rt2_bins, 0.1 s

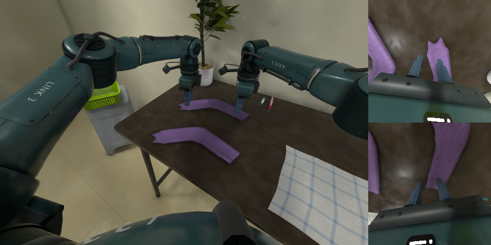R 615 -64 804, 0 0 -100, 100 -2 0, 35. L 617 135 802, 0 -1 -100, 100 -2 0, 35. Base. Camera 109 21 1156, 71 19 -68, 26 -97 0

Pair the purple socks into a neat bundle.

0 127 127 126 128 126 126 175 128 128 127 128 128 128 173 128 128 128
